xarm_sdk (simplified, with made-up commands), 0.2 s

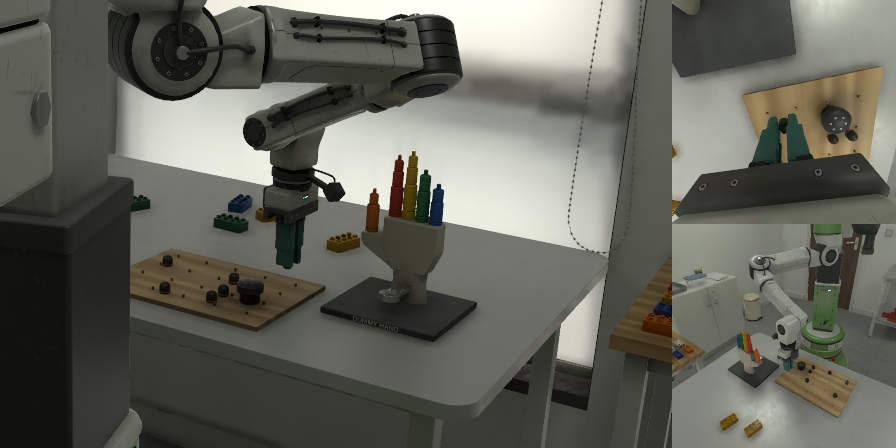R 808 -74 70, 0 0 -100, -94 34 0, 14. Base. Camera -856 -366 651, 95 12 -29, 15 -99 6
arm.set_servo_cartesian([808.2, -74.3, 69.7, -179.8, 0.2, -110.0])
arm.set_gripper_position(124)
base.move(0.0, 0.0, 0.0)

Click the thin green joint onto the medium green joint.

arm.set_servo_cartesian([809.8, -100.5, 115.4, -179.8, 0.2, -108.5])
arm.set_gripper_position(0)
base.move(0.1, 0.1, 0.0)
